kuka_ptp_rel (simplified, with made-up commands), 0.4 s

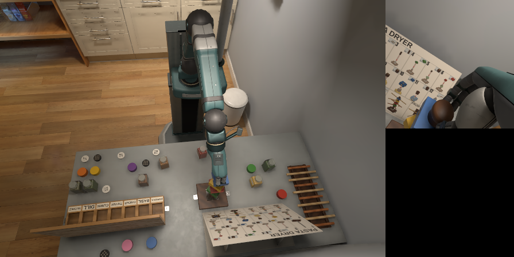R joints -2 19 96 27 13, 661 44 348, 2 13 -99, 99 -14 0, 26, tips 10 25 123, 21 68 125, 4 64 124. Torso joints 696. Base. Camera 896 -115 1115, -50 9 -86, 11 99 3

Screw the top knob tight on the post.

PTP_REL {A1 0.13, A2 0.01, A3 0.00, A4 -0.01, A5 -0.07}
GRIP(33.0)
SET_thumb({thumb_x -18.9, thumb_y -34.4, thumb_z 10.8})
SET_index({index_x 1.6, index_y 25.1, index_z 7.2})
SET_middle({middle_x -0.8, middle_y 12.4, middle_z 2.9})
